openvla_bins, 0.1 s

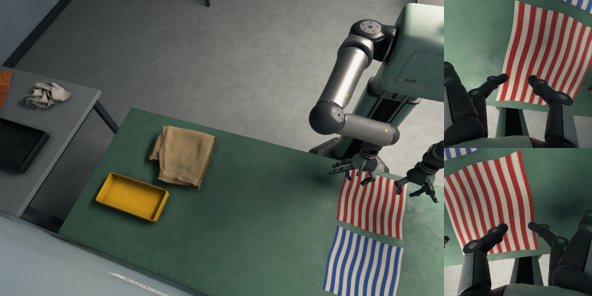R 568 134 1221, 2 73 69, -86 -33 38, 35, tips 0 -27 145, 23 103 129, 0 25 146, -23 102 129. L 749 182 1177, -6 70 72, -98 -17 9, 34, tips 0 27 145, 23 -103 129, 0 -25 146, -23 -102 129. Base. Camera 1280, -10 -47 -88

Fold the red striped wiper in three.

131 122 136 125 118 121 69 128 128 128 128 128 128 128 128 128 128 128 128 132 122 136 124 136 137 68 128 128 128 128 128 128 128 128 128 128 128 128 128 128 128
